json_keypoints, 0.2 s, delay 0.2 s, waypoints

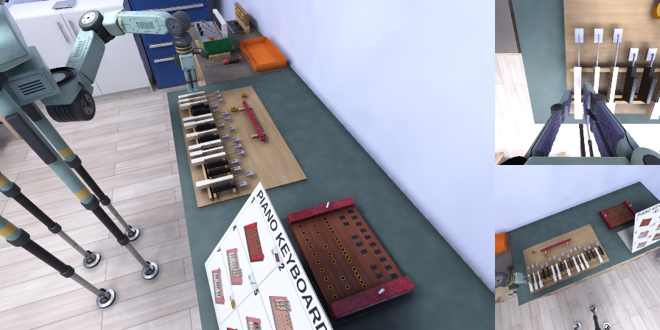R 665 -30 76, 0 0 -100, -36 -93 0, 19. Base. Camera 262 -980 641, 39 56 -73, 79 -61 -4
{"arm": {"points": [665.8, -29.3, 195.5, 672.5, -11.3, 75.5, 658.3, -47.8, 75.6]}, "base": [0.0, 0.0, 0.000]}

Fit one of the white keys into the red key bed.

{"arm": {"points": [664.2, -29.4, 174.1, 671.0, -11.4, 54.0, 656.7, -47.9, 54.1]}}
